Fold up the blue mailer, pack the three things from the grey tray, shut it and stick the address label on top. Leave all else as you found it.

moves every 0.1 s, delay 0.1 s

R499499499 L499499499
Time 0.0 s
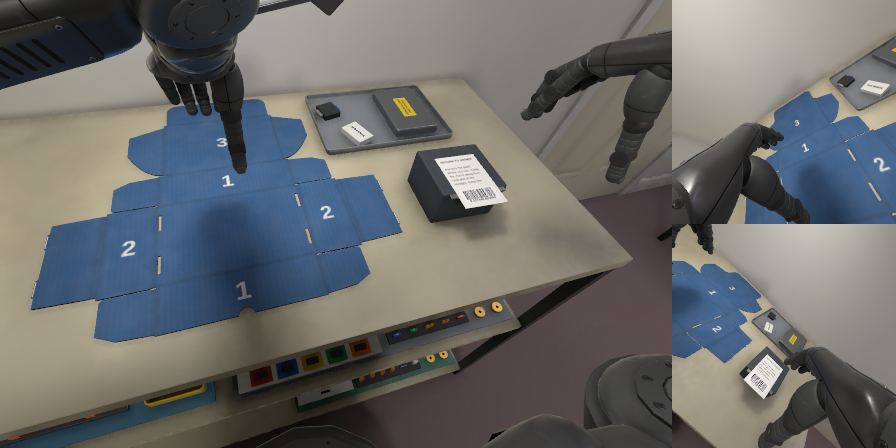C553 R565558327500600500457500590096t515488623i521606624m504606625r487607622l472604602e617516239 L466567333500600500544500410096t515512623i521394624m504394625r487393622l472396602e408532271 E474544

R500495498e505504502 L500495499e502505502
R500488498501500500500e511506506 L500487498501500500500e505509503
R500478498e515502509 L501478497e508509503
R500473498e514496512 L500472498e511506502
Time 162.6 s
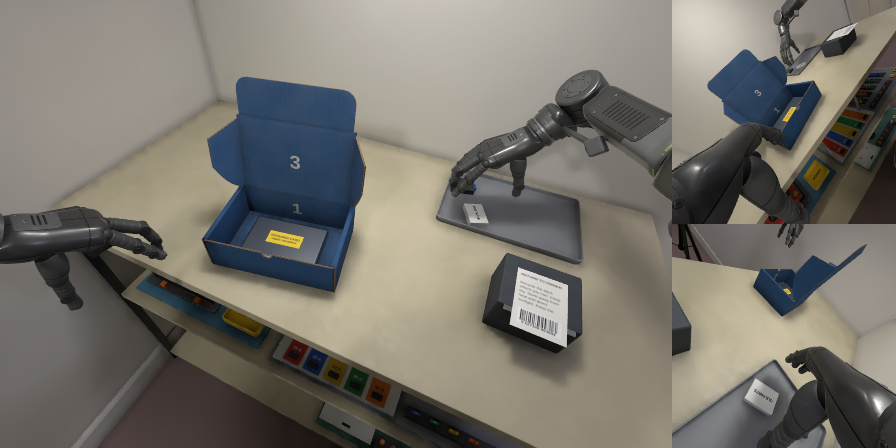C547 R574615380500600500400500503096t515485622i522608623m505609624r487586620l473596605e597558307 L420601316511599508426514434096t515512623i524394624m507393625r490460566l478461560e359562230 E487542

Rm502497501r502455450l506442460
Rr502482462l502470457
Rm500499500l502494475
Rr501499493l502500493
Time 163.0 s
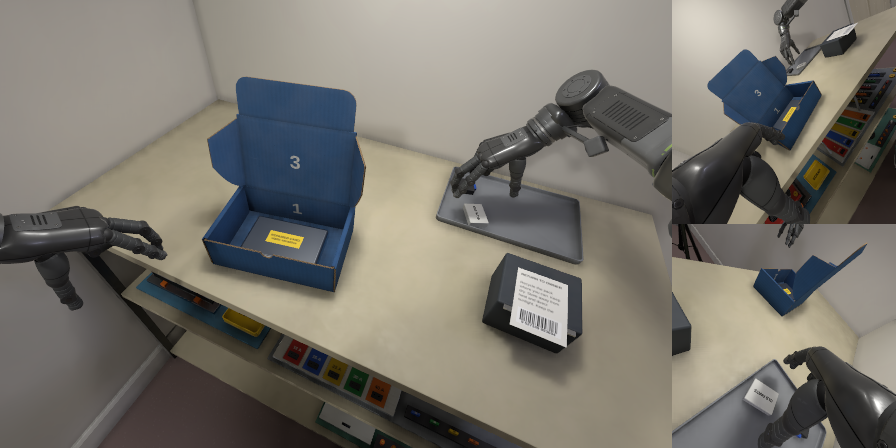C547 R574615380500600500400500503096t515488623i523606624m507606625r490540571l478539564e597558307 L420601316511599508426514434096t515512623i524394624m507393625r490460566l478461560e359562230 E487542

Ri500497501m500499500r500500496l501500495
R499501499t500506501i500491501m500493500l500501496
R499505498t500511501i500486501m500488500
R499508498t500511501i501488500m500488500
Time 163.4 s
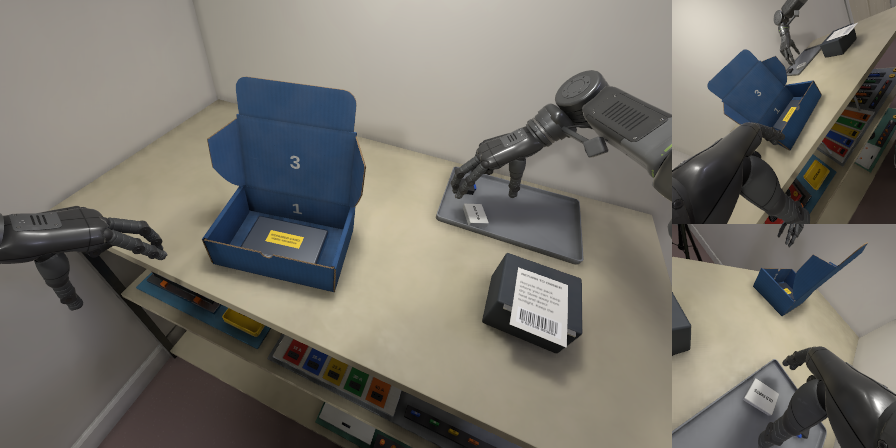C547 R574616380500600500400500503089t515494624i523596626m506600625r490540567l479539560e597558307 L420601316511599508426514434096t515512623i524394624m507393625r490460566l478461560e359562230 E487542

R499508498t500512500i501489500m500488500e499501501
R499508499t500507500i500495500m500495500e498501501
R499508499t500505500i500496500m500495500e498502502
R500514499500501500500i500499500m500499500r500500499
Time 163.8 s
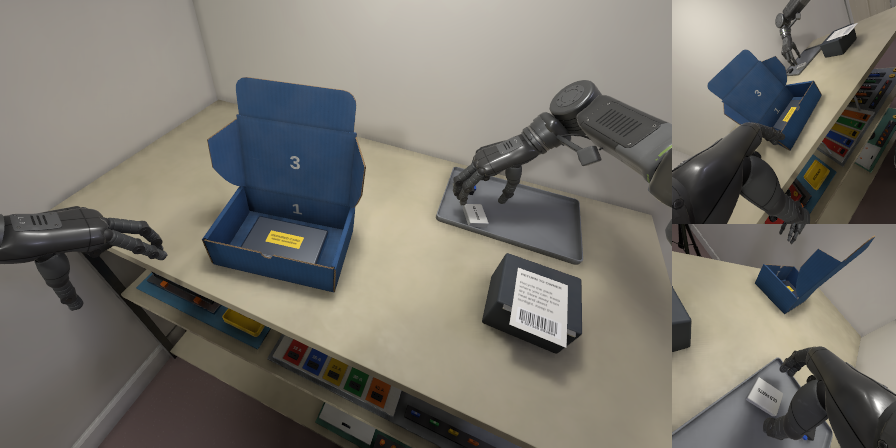C547 R573620380500600500400500503068t515505624i524587625m506589625r490540567l478539560e597559307 L420601316511599508426514434096t515512623i524394624m507393625r490460566l478461560e359562230 E487542

R500521499t500508500i500496500m500496500r500501498l500500499
R500522499t500503500i500499500r500501500l501500500
R500517499t500506500i500497500m500496500r500501500
R500509499t500499500i500501500m500499500r500500501l500500501
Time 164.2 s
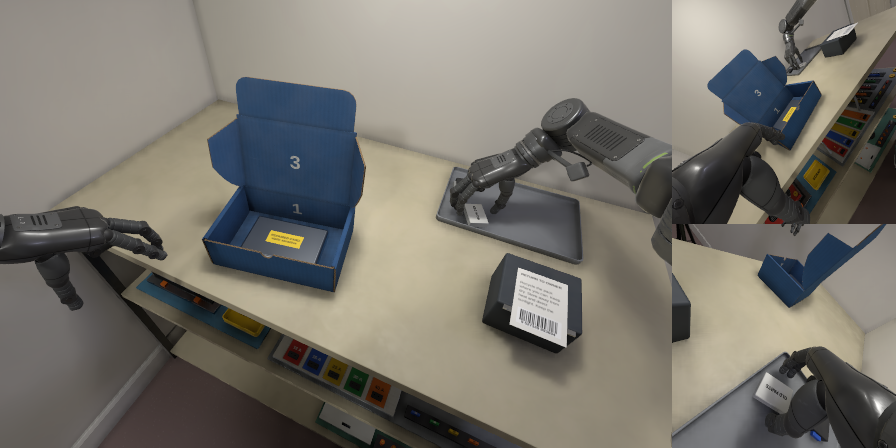C547 R573628380500600500400500504060t515510624i524584625m506585625r490541566l479539559e595563308 L420601316511599508426514434096t515512623i524394624m507393625r490460566l478461560e359562230 E487542

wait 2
R500499499
Rt500499500
Rt500501500i500499500m500499500
Rt500505500i500495500m500495500
hold
